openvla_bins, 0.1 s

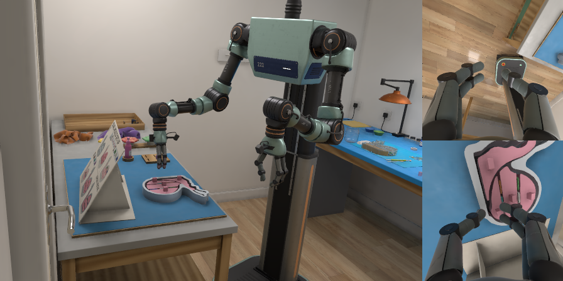R -217 104 1619, 3 100 4, 25 3 -97, 24, tips 0 -21 146, 12 20 146, -12 20 147. L 188 126 1221, -8 95 29, -67 -26 70, 30, tips 0 24 146, 12 -23 147, -12 -23 147. Base. Camera 691, 8 -96 -29

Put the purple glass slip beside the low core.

125 122 146 132 150 133 48 128 128 128 128 128 128 128 128 128 128 128 128 128 128 128 60 128 128 128 128 128 128 128 128 128 128 128 128
